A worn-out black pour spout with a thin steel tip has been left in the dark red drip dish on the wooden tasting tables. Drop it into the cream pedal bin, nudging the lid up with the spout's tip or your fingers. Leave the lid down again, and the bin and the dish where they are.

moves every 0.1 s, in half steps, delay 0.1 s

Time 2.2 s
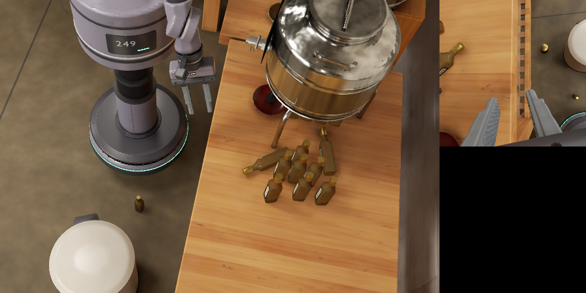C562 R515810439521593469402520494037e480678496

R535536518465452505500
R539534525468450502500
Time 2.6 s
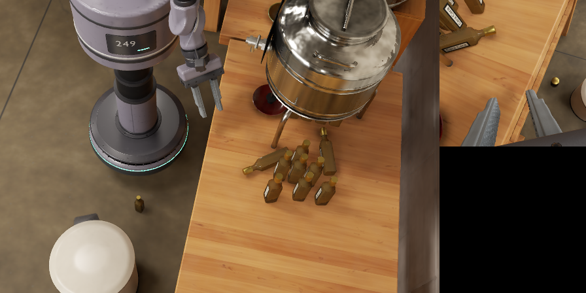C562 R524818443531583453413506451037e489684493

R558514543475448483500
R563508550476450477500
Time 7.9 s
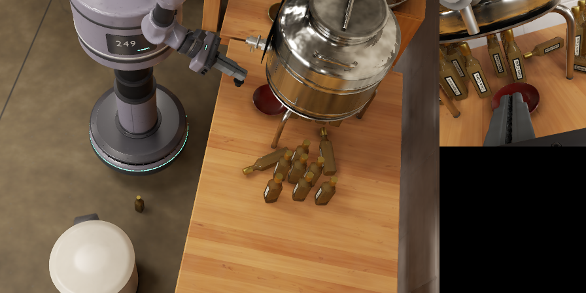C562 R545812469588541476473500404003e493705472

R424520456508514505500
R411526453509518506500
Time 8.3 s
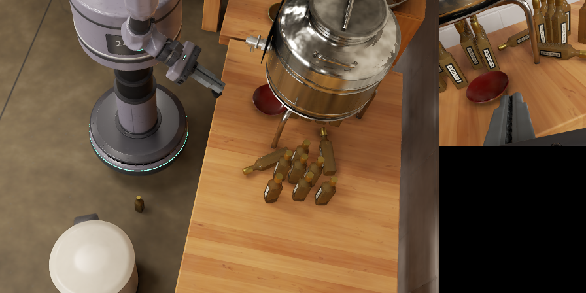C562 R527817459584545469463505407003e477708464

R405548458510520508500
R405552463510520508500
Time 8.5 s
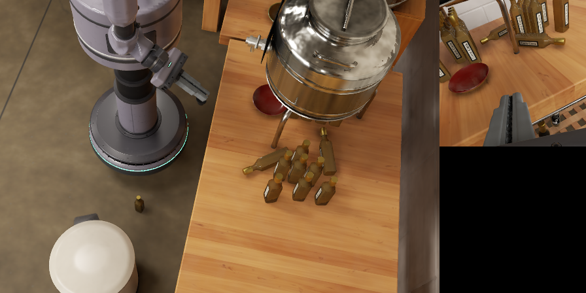C562 R517821455580548465456508410003e466710460

R406556467511520507500
R406560472510520508500
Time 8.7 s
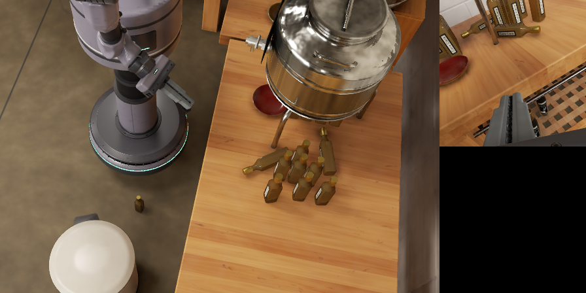C562 R506827451577551461450510414003e455714458

R407564474510520508500
R410566477511520510500
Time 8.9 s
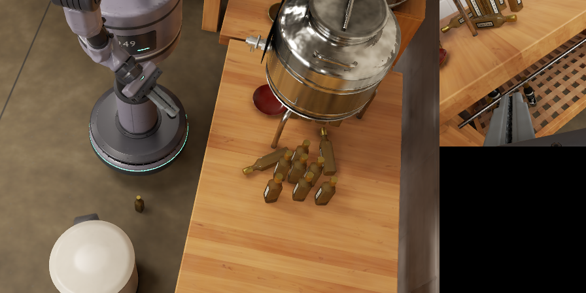C562 R496834448573554457443512418003e445719457

R411568479511520510500
R410572481509520511500
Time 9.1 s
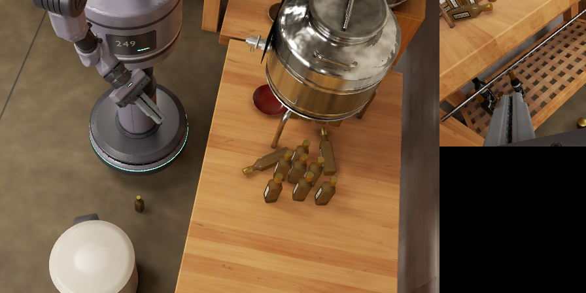C562 R486841446568557454437513423003e435724457

R411574483509520511500
R414574484510520512500
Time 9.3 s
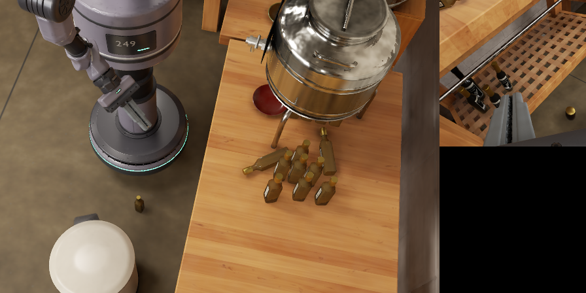C562 R478847444564560452433514427003e427729458

R414576484510520512500
R413578486510520512500
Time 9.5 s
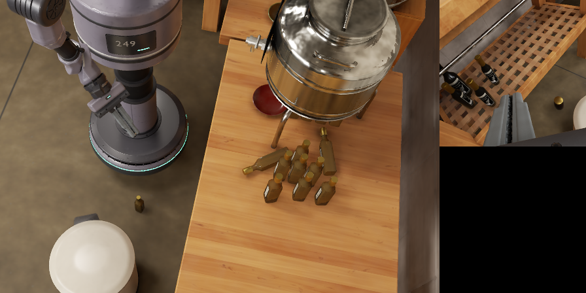C562 R469855443559564450427514433003e420734460

R414578488509520514500
R416580487510520515500
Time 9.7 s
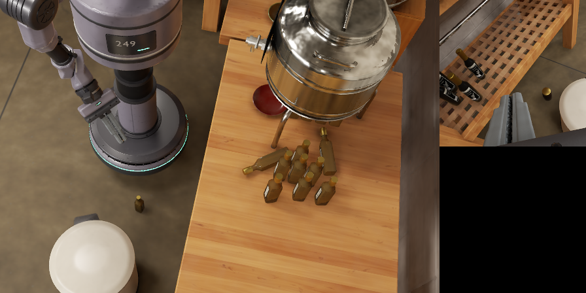C562 R457866441551568448421513440003e415740462

R419580488511520514500
R417580489510520515500
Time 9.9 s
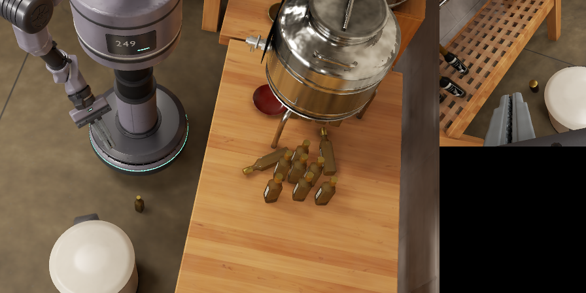C562 R448875440544572447416511446003e410746464

R416580487510522515500
R418582486510522515500
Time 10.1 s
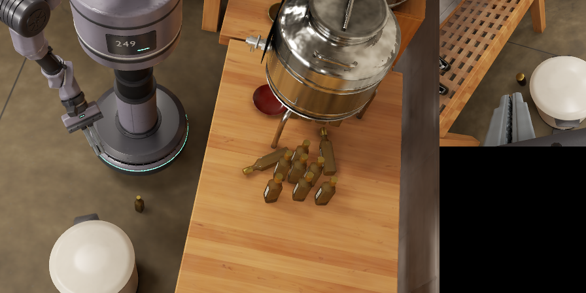C562 R439884439537576446412509453003e407752466

R418582486510522515500
R422578486510524515500
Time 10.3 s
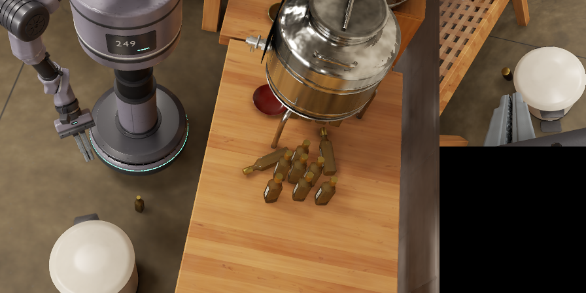C562 R432890438531578446409507458003e405758468

R429570486509524514500
R448552488505518511500
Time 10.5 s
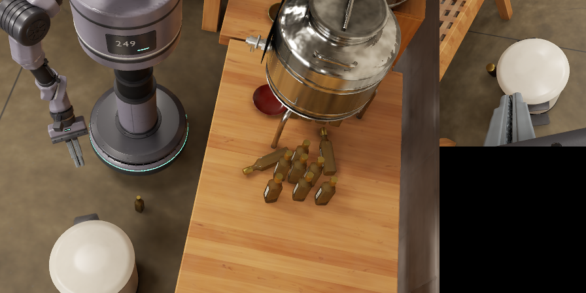C562 R421901436521582447405504468003e405764469

R466532491503512508500
R482516495
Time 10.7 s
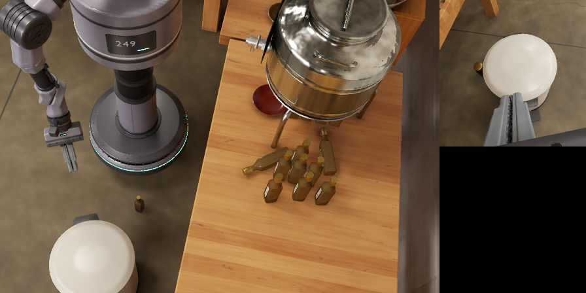C562 R416906435516583447404501474003e405769470

hold
hold
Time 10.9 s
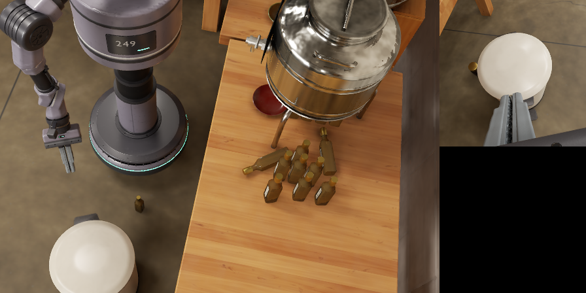C562 R415907435514584447403500475003e405771470

hold
hold
R500504500
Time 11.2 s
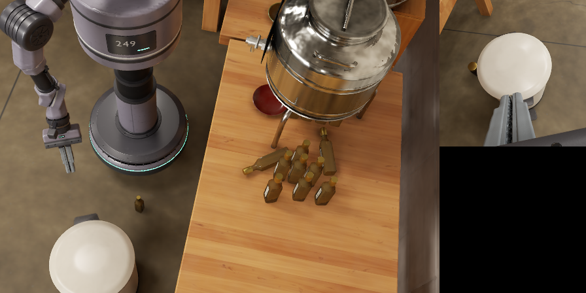C562 R415907435514584447403500475003e405771470

R500514500e502512499
R500522500e502522499
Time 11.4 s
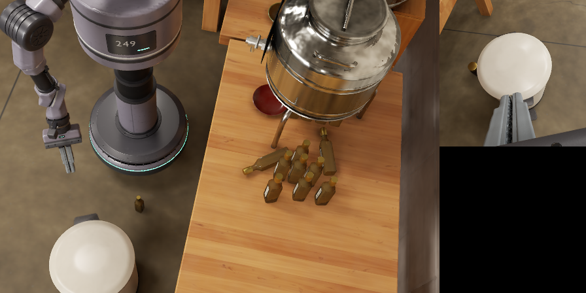C562 R415908435514584447403500475003e405771470

R500530500e502530499
R500538500e502536499
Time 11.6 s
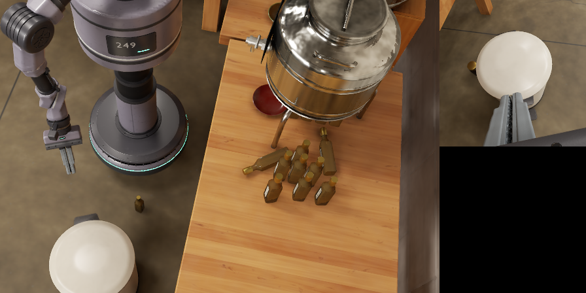C562 R415910435514584447403500475003e405773470

R500546500e502544499
R500548500e502548499
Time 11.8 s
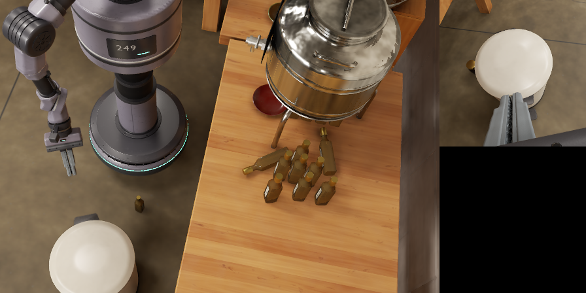C562 R415915435514584447403500475003e405778470

R500546500e502546499
R500544500e502544499
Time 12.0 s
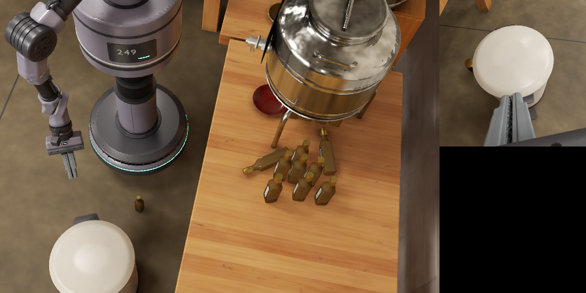C562 R415920435514584447403500475003e405783470

R500542500e502540499
R500540500e502540499
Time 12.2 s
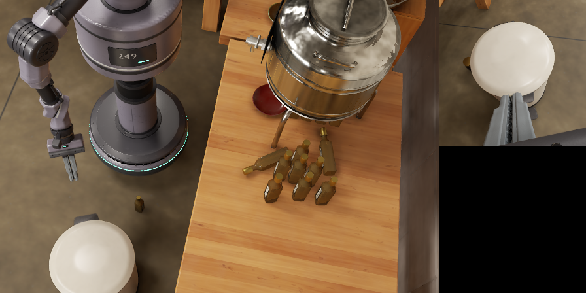C562 R415924435514584447403500475003e405788470

R500540500e502540499
R500540500e502538499
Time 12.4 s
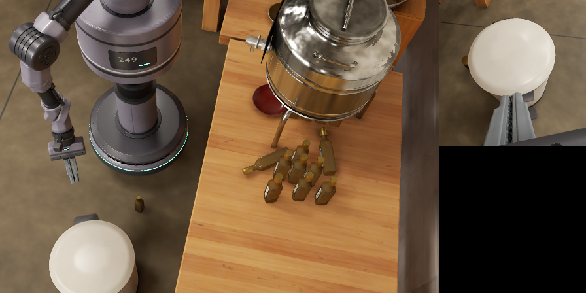C562 R415930435514584447403500475003e405793470

R500538500e502536499
R500536500e502536499
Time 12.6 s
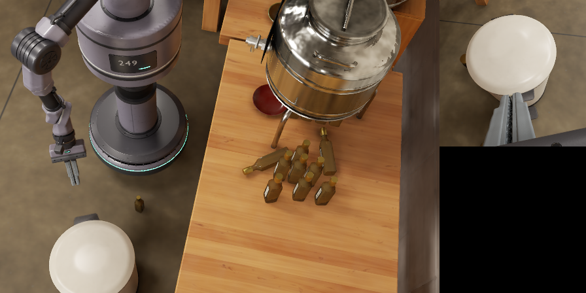C562 R415934435514584447403500475003e405797470

R500536500e502536499
R500536500e500536500
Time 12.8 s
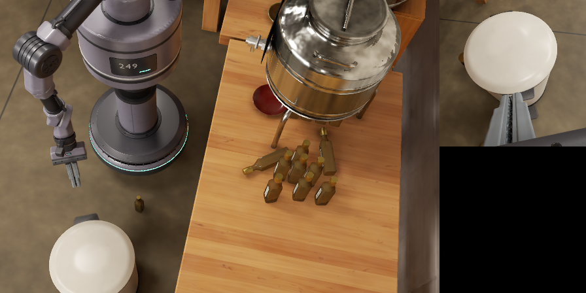C562 R415938435514584447403500475003e405802470

R500536500e500536500
R500534500e499532498
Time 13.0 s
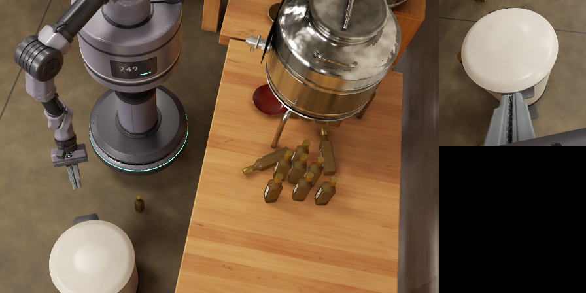C562 R415942435514584447403500475003e405806470

R500540500e502538499
R500536500e502536499
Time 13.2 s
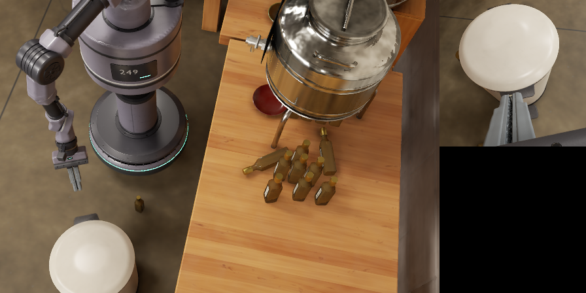C562 R415946435514584447403500475003e405810470

R500532500e500532500
R500534500e500532500
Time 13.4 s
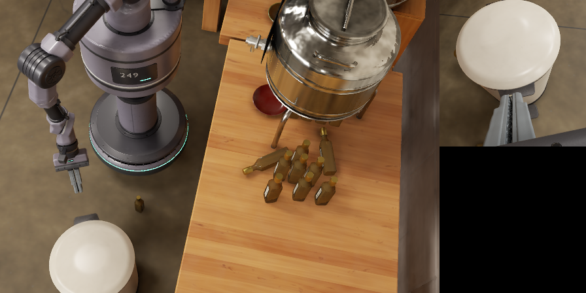C562 R415950435514584447403500475003e405814470

R500536500e500536500
R498534501e499534498
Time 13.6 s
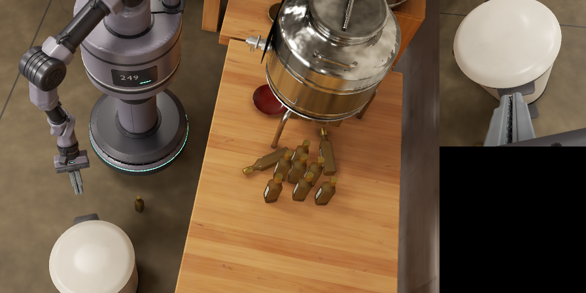C562 R415954435514584447403500475003e405818470

R498538501e499538498
R500544500e502542499
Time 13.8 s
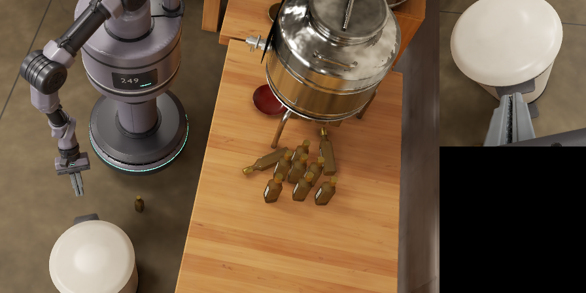C562 R415958435514584447403500475003e405821470

R500542500e502542499
R500540500e502540499
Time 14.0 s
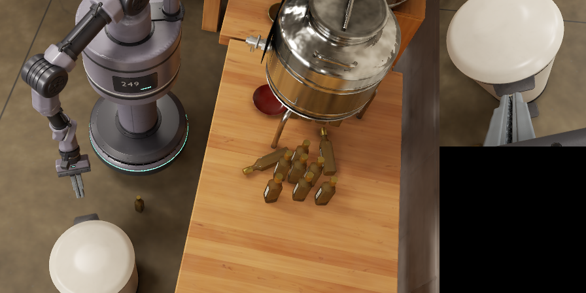C562 R415962435514584447403500475003e405826470

R500536500e501536497
R500530500e500530496
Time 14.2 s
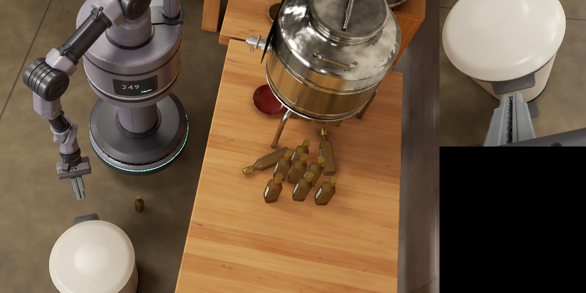C562 R415968435514584447403500475003e405831470

R500522500e501520497
R500512500
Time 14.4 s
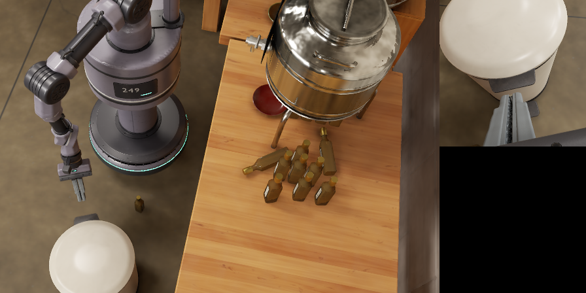C562 R415971435514584447403500475003e405834470

hold
hold
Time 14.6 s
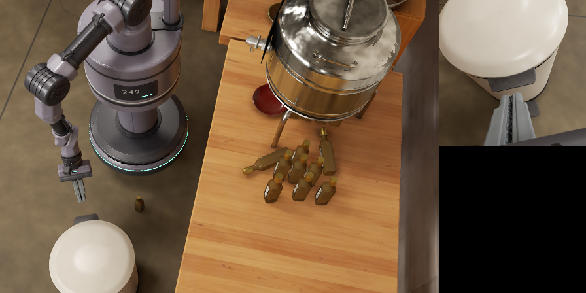C562 R415972435514584447403500475003e405836470

hold
R501514497
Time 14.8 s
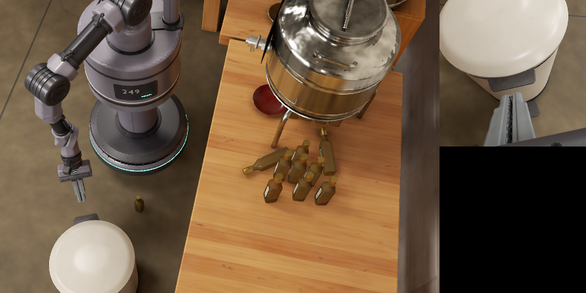C562 R415972435514584447403500475003e405836470

R503530493
R502552489
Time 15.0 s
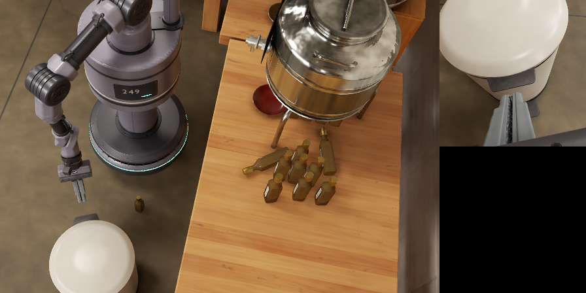C562 R415973435514584447403500475003e405837470

R502570485
R503572482
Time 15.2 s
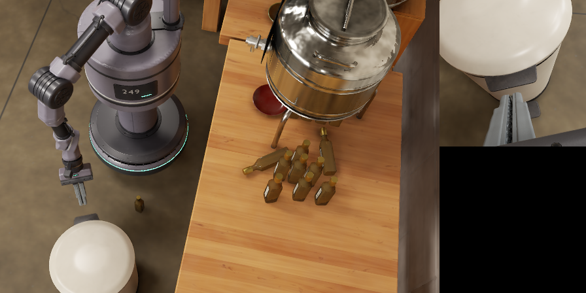C562 R415979433514584447403501475003e407842471

R505564478
R507552474
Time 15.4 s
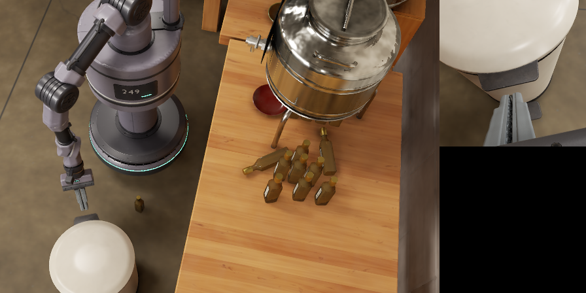C562 R416987431515584447403501475003e410851473

R506542472
R506532475
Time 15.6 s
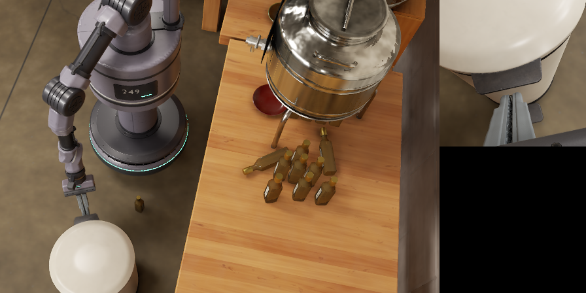C562 R416992429514584447403501475003e414857474

R504522481
R502500489
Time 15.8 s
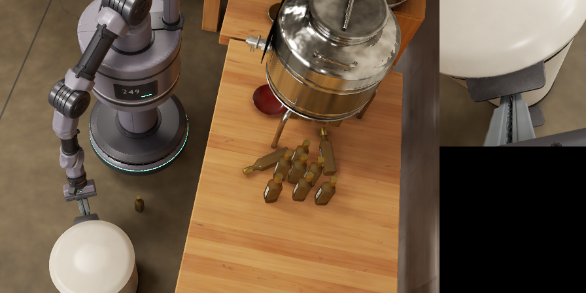C562 R417997425514584447403501475003e417862475

R501478494497500499500
R501458494493500500500
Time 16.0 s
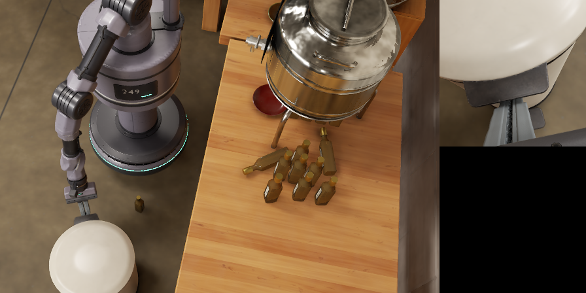C562 R417998424514584447403500475003e418863475

R503446493489500498500
R502436489485498495500
